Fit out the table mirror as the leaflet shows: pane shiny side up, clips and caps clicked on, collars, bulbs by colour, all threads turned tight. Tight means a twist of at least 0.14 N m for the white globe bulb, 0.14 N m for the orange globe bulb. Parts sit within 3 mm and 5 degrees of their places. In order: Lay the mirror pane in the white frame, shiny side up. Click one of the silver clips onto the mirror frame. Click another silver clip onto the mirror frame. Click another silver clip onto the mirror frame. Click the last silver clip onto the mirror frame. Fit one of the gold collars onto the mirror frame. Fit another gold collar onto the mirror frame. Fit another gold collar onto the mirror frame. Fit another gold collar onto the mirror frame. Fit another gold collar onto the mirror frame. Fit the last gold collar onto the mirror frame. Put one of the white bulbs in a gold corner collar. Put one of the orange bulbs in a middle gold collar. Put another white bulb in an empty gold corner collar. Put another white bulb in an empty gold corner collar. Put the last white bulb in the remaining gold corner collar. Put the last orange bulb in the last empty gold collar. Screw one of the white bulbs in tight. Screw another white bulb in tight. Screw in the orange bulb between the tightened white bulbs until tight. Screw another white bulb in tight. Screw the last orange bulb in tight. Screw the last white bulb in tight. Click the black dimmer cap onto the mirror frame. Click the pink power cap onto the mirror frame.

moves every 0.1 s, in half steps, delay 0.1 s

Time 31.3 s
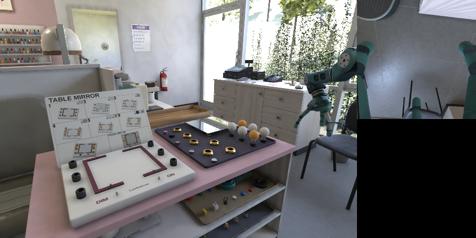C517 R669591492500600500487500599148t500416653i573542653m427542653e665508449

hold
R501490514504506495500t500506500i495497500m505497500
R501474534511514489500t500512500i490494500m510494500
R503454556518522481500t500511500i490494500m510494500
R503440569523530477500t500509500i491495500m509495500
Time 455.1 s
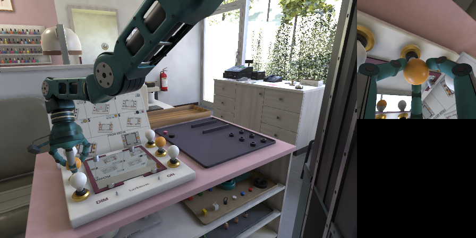C517 R412583399494596526474474593038t500473652i523513652m476514652e468509368

R502500499499622503500m518492492
R500500500499622503500m518492492
R500500500501622502500t500512495m518492492
R500500500501608502500m518492492
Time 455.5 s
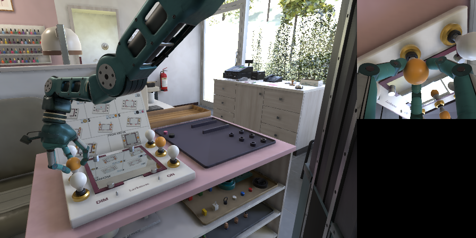C517 R412583399515596521553474581038t500473652i523513652m476514652e469511368

R500500500501586502500m518492492
R501498497501554502500m518492492
R501498497501526502500i485492494m518492492
Ri485492494m518492492
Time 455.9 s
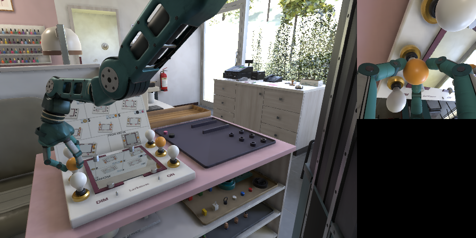C517 R412583399524596511586474543038t500473652i523513652m476514652e470512367

Rm518492492
Rm518492492
Rt500506498i492496497m509496497
R501498497501498502500t500501500i499500500m501500500
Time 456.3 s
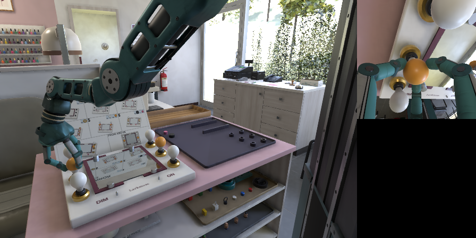C517 R412583399524597511587474542039t500472652i523513652m476514652e471512367

R501498497501496502500t500499500i501500500m499500500
R501500497500492500500t500499500i501501500m499501500
R501500496500480500500t500498500i501501500m498501500
R501500496500460500500t500498500i502501500m497502500
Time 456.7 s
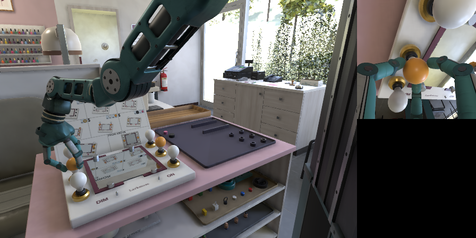C517 R413583399523597512584474547043t500470653i526515652m474515653e471512367

R501500497500434500500t500496499i503502499m496502499
R501500497500406500500t500498499
R501498497498388501500m498501500
R504500499498382501500t500499500i501501500
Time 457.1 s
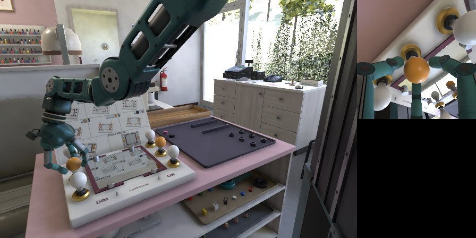C517 R413583398512597523543474587050t500467652i529516651m471517652e470511367

R504500501500380500500
R504500501500380500500t500499501i501500501
R502498499500380500500
R503498501499382498500
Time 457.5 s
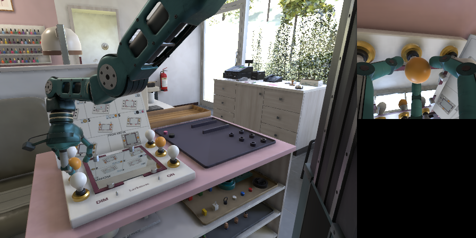C517 R413583399490596524463474589052t500466652i530517652m470517652e469510368

R503500501499382498500
R501500502500380500500
R501500502500380500500
R501498504500382500500
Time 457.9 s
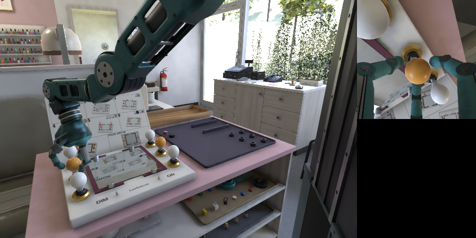C517 R413583399475596508409474532052t500466653i530517652m470517652e468509368

R501500504502382499500
R499500503502380499500
R498500501501380497500
R497500503500382500500
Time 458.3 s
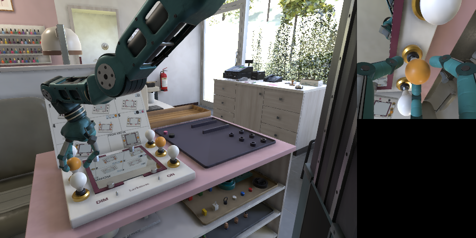C517 R413583399477597487416474453052t500466653i530517652m470517652e468510367

R497500503500382500500
R499500503500380500500
R496500501502380499500
R496500499503380501500
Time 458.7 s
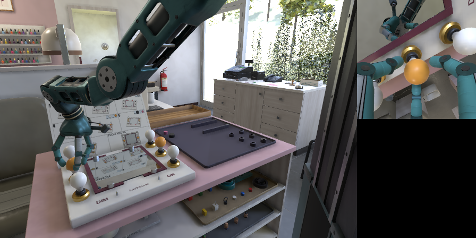C517 R413583399495596474479474406052t500466653i530517652m470517652e469512366

R495500497501382502500
R497500497500380500500
R497500499500394500500
R498500501501416502500
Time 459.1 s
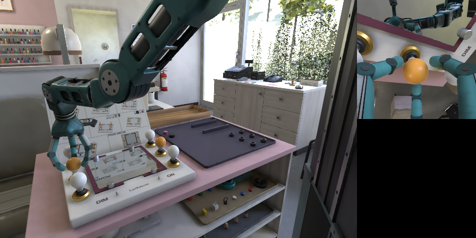C517 R413583399515597479554474420052t500466653i530517652m470517652e471513365

R501500502501446502500
R500500500
R500500500500494500500
hold
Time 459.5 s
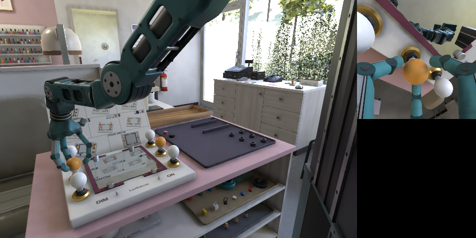C517 R413583399519597483572475435052t500466653i530517652m470517652e471514366

hold
Rt500505500i496498500m504498500
hold
Rt500505500i496498500m504498500
Rt500505500i496498500m504498500
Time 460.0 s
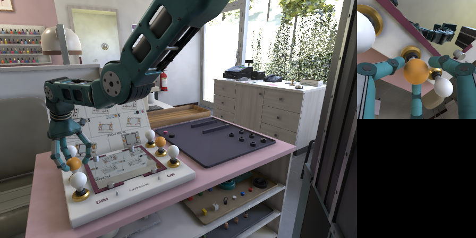C517 R413583399519597483572474436045t500470653i527515652m473516652e471514366

Rt500505500i496498500m499500500
Rt500501500i496498500
Rt500503499i497498499m504497499
Rt500508497i491495496m511494496
Rt500511496i488493495m514492495
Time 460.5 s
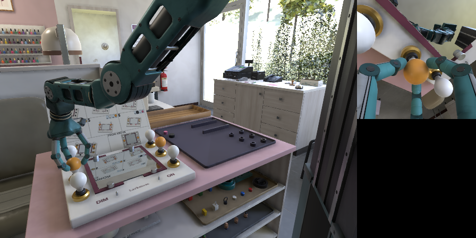C517 R413583399519597483572474435040t500473653i524514652m474515652e471514366

Rm512493495
R502500499500512500500
R502500499500534500500m511493496
R504500501500566500500
R504500501500596500500
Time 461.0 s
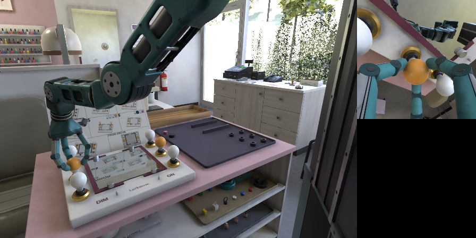C517 R413583399517597481565475429039t500473653i523513652m475515652e471514365

R506500500500614500500t500511496i489493495m512493495
R506500500499618498500t500512495i487492494m514492494
R506500500499620498500t500513494i486491493m516491493
R506500498500620500500t500514495i485491493m517490493
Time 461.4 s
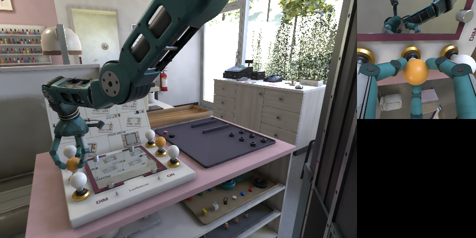C517 R413583399497597474490474404039t500474652i523513652m474515652e470512366

R506500498500620500500i485491493
R506500498500620500500t500513495i485490493
R503500497499620498500
R503500497499620498500
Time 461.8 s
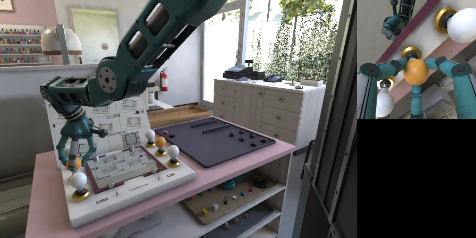C517 R413583399478597486421474444038t500474652i523513652m475515652e468511366

R503498497498620501500
R503498497498620501500
R503500497498620501500
R501500497498622501500
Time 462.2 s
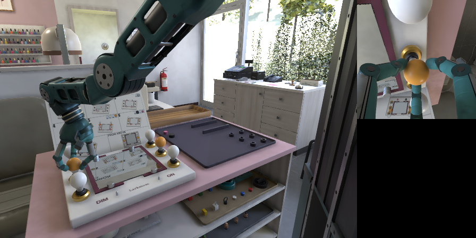C517 R413583399475597507406474522038t500474652i523513652m475515652e467509367

R501498497498622501500
R501498497498622501500
R499500498499622503500
R500500500499622503500i484489492m516490493
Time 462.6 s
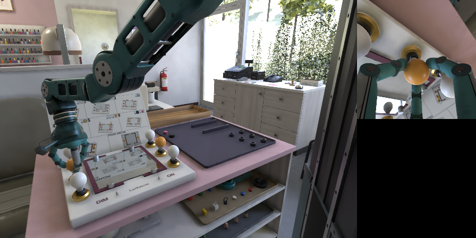C517 R413583398486597522446474580038t500474652i524514652m475514652e467508368

R500498500499622503500i484489492
R500500500499620503500i484489492
R500500500501620502500i484489492m515491493
R501500502501622502500i484489492
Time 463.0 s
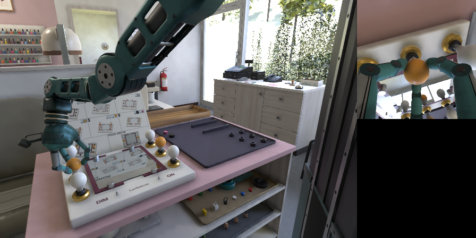C517 R412584399510597524534474590038t500474652i524514652m475514652e469510368

R501500502501610502500i484489492
R503500501501586502500i484489492
R502500499501556502500i485489492
R502500499501526502500i485489492
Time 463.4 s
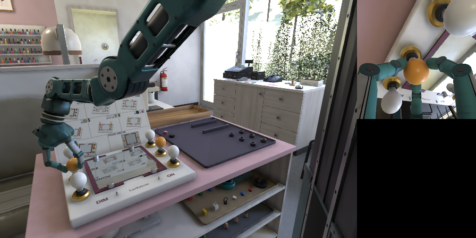C517 R412584399523596512584474547038t500473652i523514652m475514652e470512367

Ri485489492
Ri485489492
Ri485489492
Rt500507498i492494497m508495497
Rt500499500i499500500m501500500
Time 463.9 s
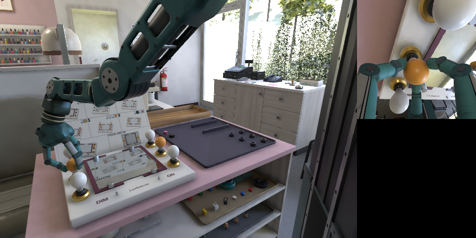C517 R412584399524597511587474542039t500473652i524514652m475514652e470512367

R503498497501496502500i501500500m499500500
R503500497501492502500t500499500i501501500m499501500
R501500497500480500500t500499500i501501500m498501500
R499500498500462500500t500498500i501501500m497502500
R499498498501434502500t500495499i503502499m496502500
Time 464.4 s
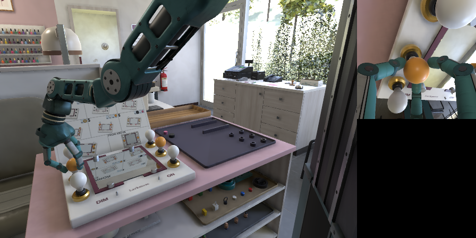C517 R413584398523597512584474548044t500470653i526515653m474515652e471512367

R502500499501406502500t500495499i504502499
R502500499500388500500t500497500
R502498499500382500500i501501500
R504498499500380500500
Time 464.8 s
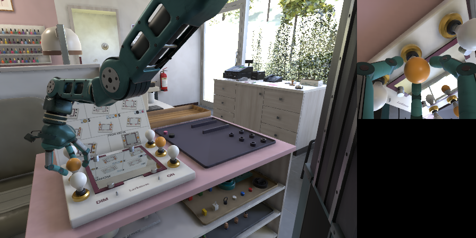C517 R413584399511597523542474587052t500465652i530517652m471517652e470511368

R504500501500380500500
R503500501499382498500
R503500501499382498500
R503500501500382500500
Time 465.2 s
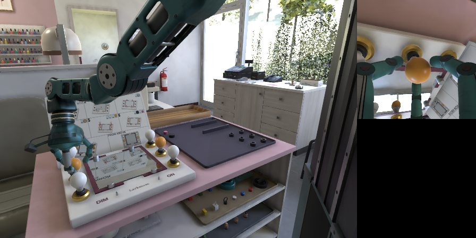C517 R413584399488597523454474585053t500466652i530517652m470517652e468509368

R503498501500380500500
R501498502500380500500
R501500502502380499500
R499500503502382499500
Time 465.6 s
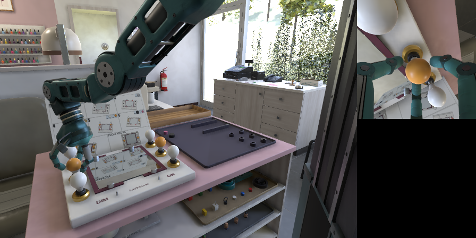C517 R413583399474596506406474522053t500466652i530517652m470517652e468509368

R499500503501382497500
R499500503499382498500
R499500503500380500500
R497500503500380500500
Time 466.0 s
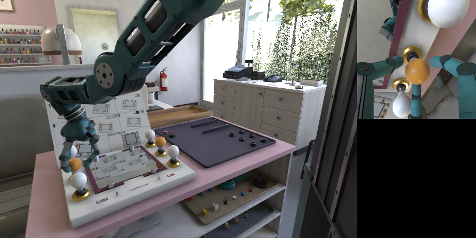C517 R413583399479597485421474445053t500466652i530517652m470517652e468510367

R497500503502382499500
R496500501503382501500
R497502499501382502500
R496500499500380500500
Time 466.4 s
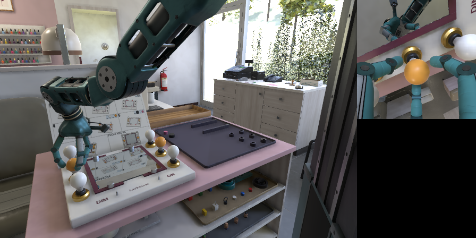C517 R413583399494597475479474406053t500466652i530517652m470517652e469512366

R496500499500382500500
R496500499501394502500
R499500498501416502500
R500500500501446502500
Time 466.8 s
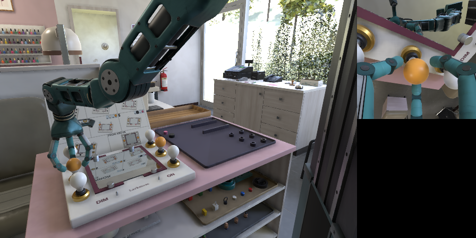C517 R412584399515597478554474420053t500466652i530517652m470517652e471513366

R500500500500476500500
hold
hold
R500500500500500500500t500503500i499499500m502499500
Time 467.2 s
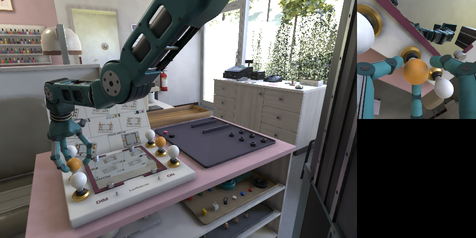C517 R412584399519597483572474436053t500466652i530517652m470517652e471513366

Rt500505500i497498500m504498500
Rt500505500
Rt500505500i497498500m504498500
Rt500505500i497498500m504498500
Rt500505500i497498501m501499500
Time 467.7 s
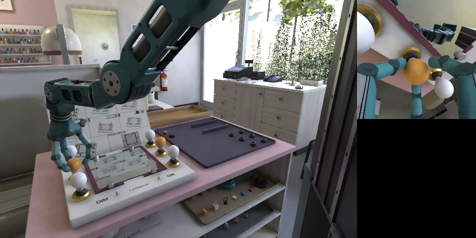C517 R413584399519597483572474436044t500471652i527516652m474515652e471513366

Rt500499500i497498501m499500500
Ri496498501
Rt500506498i495497498m507496498
Rt500512496i490494495m513493495
R500500500500504500500t500511497i491495495m512493496
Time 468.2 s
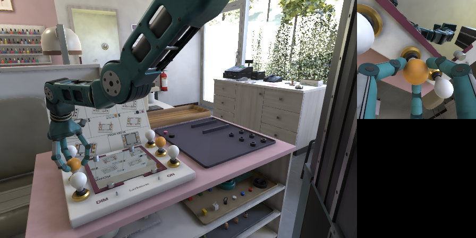C517 R413584399519597483572474436039t500473653i524514653m475515652e471513366

R502498499500524500500t500511496i490494495m512493495
R503498501500550500500
R504498501500580500500
R504498501500604500500
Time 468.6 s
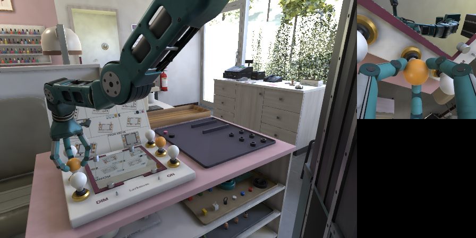C517 R413584399512597477548474416039t500473652i523513652m475514652e471513365

R506498500500618500500
R506498500499620498500t500512496i488493495m514492495
R506498500499620498500t500513495i487493494m516491493
R506498498499620498500t500514494i485492493m518490492
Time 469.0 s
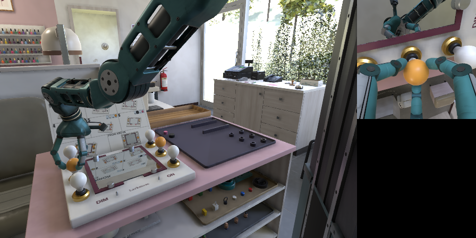C517 R413584399492597475470474408038t500474652i523513652m475514652e470512366

R506498498500620500500m518491492
R506498498500620500500m518491492
R506498498500620500500t500514495
R503498497497620499500
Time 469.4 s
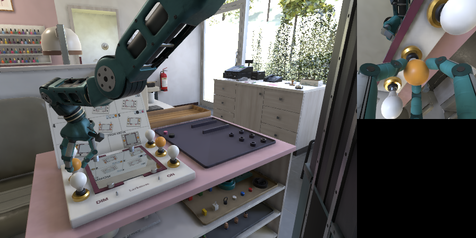C517 R413584399477597488416474453038t500474652i523513652m475514652e469511366

R503498497498620501500
R503498497498620501500
R503498497498620501500
R501498497498622501500m518491493
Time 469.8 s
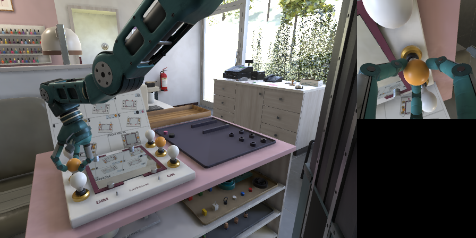C517 R413584399477597512413474541038t500474652i523513652m475514652e467508368

R501498497498622501500m518491493
R501498497499622503500m518491493
R501498497499622503500m518492492
R499498498499622503500m518492492
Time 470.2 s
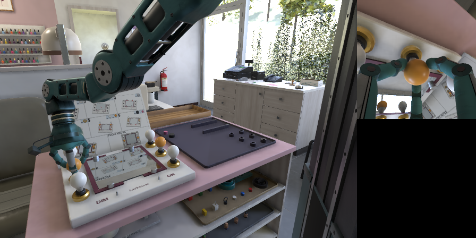C517 R413584398494597525474474593038t500474652i524514652m476514652e467509368

R500496500501622502500i485492494m518492492
R499496503501622502500i484492494m518492492
R497496505501622504500t500512495i483491493m517493492
R494494506501620504500m514495494
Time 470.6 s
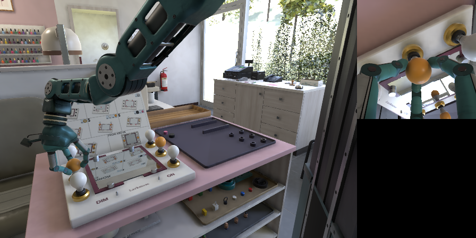C517 R413585398514597522542474587037t500476652i527515653m479512652e469510368

R492494507504600505500i481490492m512497495
R492494509504574505500m511498496
R496494508503542503500i480489492m512498496
R496492508503518503500t501513495i479488490m512499495
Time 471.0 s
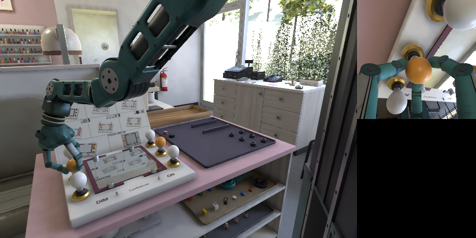C517 R413585398524597511585474546037t500475652i527516653m480512651e470512367

Rt501513495i480488491m512499495
Rt501513495i482489492m512499495
Rt501509496i486491494m509499496
Rt500503499i495497499m503500499
Rt500499500i501500500m499500500
R498492507503498503500t500499500i501501500
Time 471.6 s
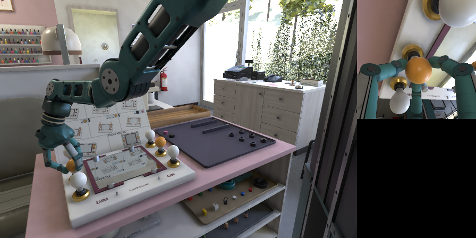C517 R413585398524597510586474543038t500474652i527516653m479512651e471512367

R497494505503490501500t500499500i502501500m499501500
R497496505503470501500t500499500i502501500m499501500
R497498503501448502500t500495499i505503499m495503500
R502500499501420502500t500488499i508505499m488507500
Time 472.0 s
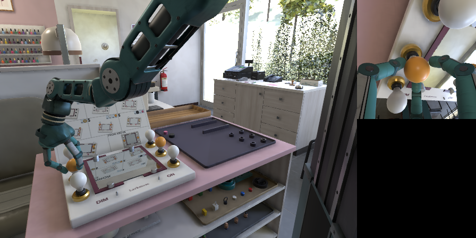C517 R413584398523597513582474550043t500471653i529517654m477513652e470512367

R503500497500396500500t500483499i511506499m482511500
R505500496500384500500t500489500i507504500m487507501
R504498499500382500500m494504500
R504500499499380498500
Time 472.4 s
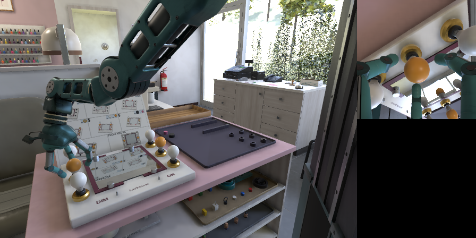C517 R413584399509597525533474591072t500455652i538522653m462522652e470511368

R503500501499380498500
R503498501499380498500
R504498501500382500500
R504492501500382500500
